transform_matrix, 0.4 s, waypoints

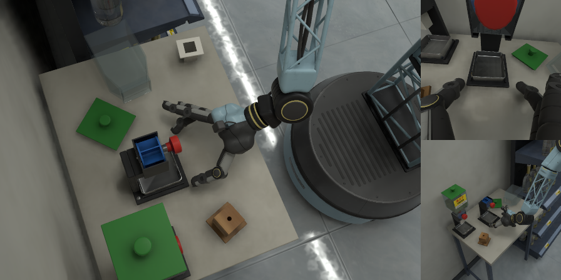R 777 -43 54, 80 -4 -60, -3 -100 3, 111, tips 0 -68 176, 30 120 161, 0 66 178, -30 125 157. Camera 926 232 1075, -19 -27 -94, -92 39 8
matrix: 0.598 -0.026 0.801 0.777 0.009 -0.999 -0.039 -0.043 0.801 0.031 -0.597 0.054; gripper: 0.111; thumb: 0.000 -0.068 0.176; index: 0.030 0.120 0.161; middle: 0.000 0.066 0.178; ring: -0.030 0.125 0.157

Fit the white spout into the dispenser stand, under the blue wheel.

matrix: 0.686 -0.411 0.600 0.733 -0.360 -0.909 -0.210 -0.088 0.632 -0.072 -0.772 0.063; gripper: 0.110; index: 0.030 0.124 0.157; ring: -0.030 0.124 0.157
